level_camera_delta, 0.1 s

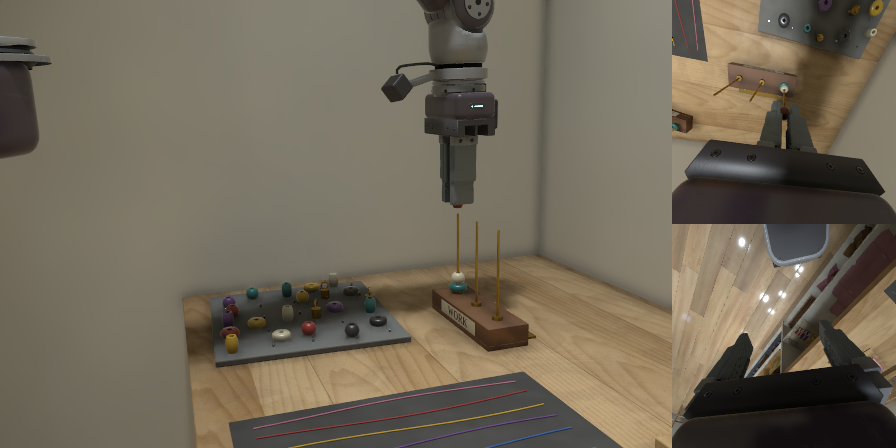R -231 70 127, 0 100 0, 49 0 87, 94. L 147 134 763, -1 100 -1, -27 1 96, 12. Base. Camera 291, -1 21 98, 100 4 0

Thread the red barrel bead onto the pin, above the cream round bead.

R500500500500500500500 L500508500500500500488
